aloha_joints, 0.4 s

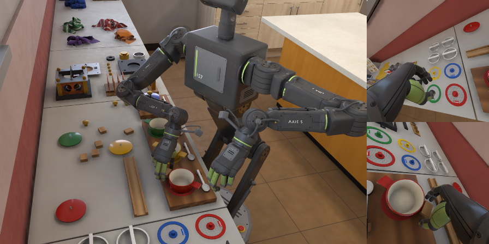R joints 52 15 -89 114 17 -87 76, 359 60 64, -1 -1 -100, 94 34 -1, 57, tips 15 10 125, 24 83 126, 6 83 125, -10 41 62, -22 39 56. L joints 89 91 -92 135 61 -63 51, 385 337 229, 0 0 -100, -100 0 0, 23, tips 15 -28 124, 24 -66 126, 6 -65 125, -10 -40 66, -21 -39 59. Torso joints 457. Base. Camera 978 764 936, -58 -59 -56, -73 68 4
[1.560, 1.591, -1.599, 2.353, 1.057, -1.100, 0.891, 0.24, 0.015, -0.028, 0.124, 0.024, -0.066, 0.126, 0.006, -0.065, 0.125, -0.010, -0.040, 0.066, -0.021, -0.039, 0.059, 0.906, 0.262, -1.562, 1.988, 0.299, -1.523, 1.328, 0.60, 0.015, 0.010, 0.125, 0.024, 0.083, 0.126, 0.006, 0.083, 0.125, -0.010, 0.041, 0.062, -0.022, 0.039, 0.056, 0.457, 0.000, 0.000, 0.000]

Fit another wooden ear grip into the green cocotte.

[1.562, 1.591, -1.598, 2.353, 1.059, -1.102, 0.891, 0.24, 0.015, -0.027, 0.124, 0.024, -0.066, 0.126, 0.006, -0.065, 0.125, -0.010, -0.040, 0.066, -0.021, -0.040, 0.059, 0.938, 0.280, -1.537, 2.037, 0.343, -1.552, 1.312, 0.60, 0.015, 0.010, 0.125, 0.024, 0.083, 0.125, 0.006, 0.083, 0.125, -0.010, 0.040, 0.065, -0.022, 0.040, 0.058, 0.457, 0.000, 0.000, 0.000]
